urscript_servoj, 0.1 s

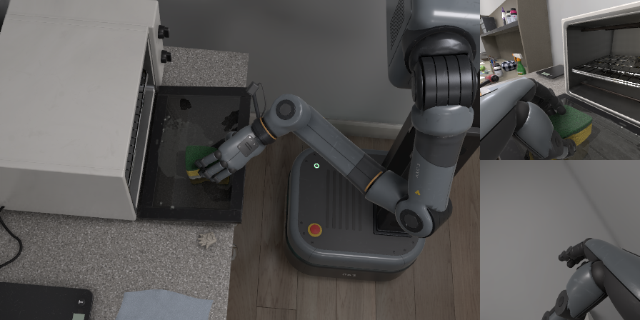R joints 13 16 -11 143 7 -52 80, 533 -111 1385, 58 80 -14, 77 -48 43, 96, tips 17 -13 122, 29 106 124, 6 107 125, -18 107 121. L joints -11 32 -39 116 -42 -74 125, 487 226 957, 59 -10 -80, -43 -88 -21, 43, tips 17 -17 124, 26 -74 125, 6 -78 125, -15 -72 121. Torso joints 785. Camera 420 884 2312, 0 -44 -90, -100 -8 4
servoj([0.2281, 0.2789, -0.2005, 2.5044, 0.1234, -0.9157, 1.3901]) # right
rq_move(0) # right
set_thumb([0.017, -0.013, 0.122]) # right
set_index([0.029, 0.106, 0.124]) # right
set_middle([0.006, 0.107, 0.125]) # right
set_ring([-0.018, 0.107, 0.121]) # right
servoj([-0.1919, 0.5600, -0.6753, 2.0304, -0.7289, -1.2953, 2.1832]) # left
rq_move(141) # left
set_thumb([0.017, -0.017, 0.124]) # left
set_index([0.026, -0.074, 0.125]) # left
set_middle([0.006, -0.078, 0.125]) # left
set_ring([-0.015, -0.072, 0.121]) # left
set_torso([0.785])

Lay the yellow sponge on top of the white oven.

servoj([0.2275, 0.2772, -0.2044, 2.5046, 0.1184, -0.9159, 1.3904]) # right
servoj([-0.2162, 0.6576, -0.5954, 2.0628, -0.6360, -1.2089, 2.1653]) # left
rq_move(179) # left
set_thumb([0.017, -0.022, 0.124]) # left
set_index([0.026, -0.073, 0.124]) # left
set_middle([0.006, -0.074, 0.124]) # left
set_ring([-0.015, -0.070, 0.121]) # left
